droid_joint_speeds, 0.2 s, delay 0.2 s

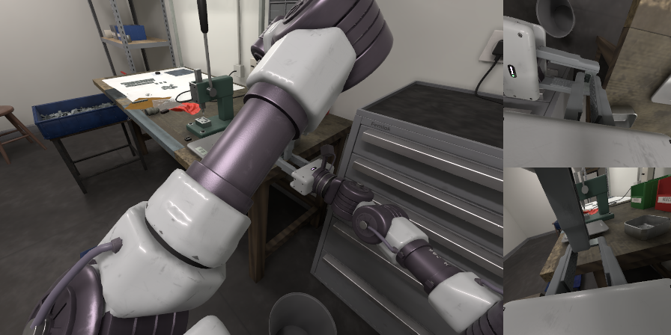R joints 74 -16 -87 55 -2 15 -108, 535 416 91, 7 100 0, 100 -7 0, 36. L joints 127 -2 117 81 72 40 -171, 530 403 98, 0 0 -100, 7 100 0, 12. Torso joints 463. Camera 113 68 441, 54 61 -58, 75 -66 0

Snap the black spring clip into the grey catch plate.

[0.00, 0.00, 0.00, -0.01, 0.00, 0.00, 0.00, 0.99, 0.01, 0.07, 0.01, -0.09, 0.02, 0.05, 0.03, 0.88, 0.000]
